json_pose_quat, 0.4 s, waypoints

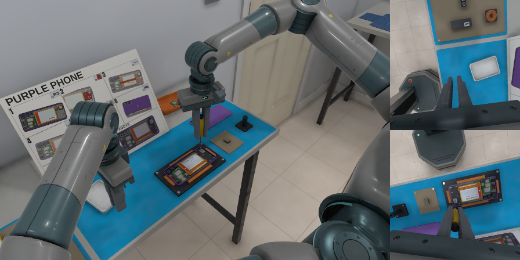R 557 41 932, 0 0 -100, 37 93 0, 14. L 513 372 940, 0 0 -100, 100 -2 0, 13. Base. Camera 83 537 1545, 53 -53 -66, -70 -71 0
{"right": {"position": [0.557, 0.041, 0.932], "rotation": [0.001, 0.190, 0.982, -0.001], "gripper": 0.014}, "left": {"position": [0.513, 0.372, 0.940], "rotation": [0.000, 0.715, 0.699, 0.001], "gripper": 0.013}, "base": [0.000, 0.000, 0.000]}

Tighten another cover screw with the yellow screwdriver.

{"right": {"position": [0.557, 0.039, 0.932], "rotation": [0.000, -0.327, 0.945, -0.002], "gripper": 0.000}}
